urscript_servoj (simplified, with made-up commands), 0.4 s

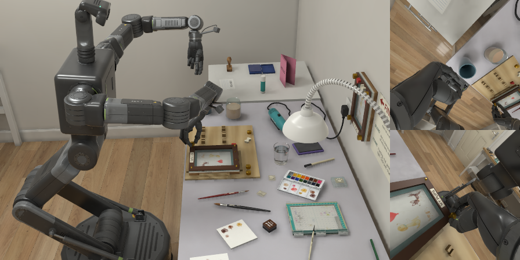R joints 90 2 -100 71 113 -106 -137, 403 -3 64, 0 0 -100, -88 -47 0, 12, tips 15 33 124, 24 61 125, 6 61 125, -10 42 56, -22 42 51. L joints 117 79 -110 87 119 -90 92, 421 401 201, -9 -88 -47, -5 -46 88, 23, tips 15 -27 124, 24 -66 125, 6 -66 125, -10 -40 66, -21 -39 59. Torso joints 231. Base. Camera 513 -1607 1117, -5 85 -53, 100 3 -5
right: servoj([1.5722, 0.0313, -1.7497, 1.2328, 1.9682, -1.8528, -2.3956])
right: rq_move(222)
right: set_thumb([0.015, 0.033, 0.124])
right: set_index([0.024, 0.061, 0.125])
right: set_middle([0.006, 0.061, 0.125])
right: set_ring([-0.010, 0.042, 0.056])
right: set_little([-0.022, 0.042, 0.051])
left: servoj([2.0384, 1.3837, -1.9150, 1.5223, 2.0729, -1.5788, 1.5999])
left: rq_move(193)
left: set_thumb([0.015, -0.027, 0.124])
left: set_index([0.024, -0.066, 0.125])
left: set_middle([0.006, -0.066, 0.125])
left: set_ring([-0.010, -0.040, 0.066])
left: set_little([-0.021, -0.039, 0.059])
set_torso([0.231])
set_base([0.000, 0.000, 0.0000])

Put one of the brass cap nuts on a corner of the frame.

right: servoj([1.5615, 0.0322, -1.7521, 1.2351, 1.9550, -1.8434, -2.4064])
right: rq_move(255)
right: set_thumb([0.016, 0.045, 0.120])
right: set_index([0.023, 0.056, 0.124])
right: set_middle([0.006, 0.055, 0.123])
right: set_ring([-0.011, 0.043, 0.056])
right: set_little([-0.021, 0.041, 0.052])
left: set_little([-0.022, -0.039, 0.059])
set_base([0.000, 0.000, 0.0004])
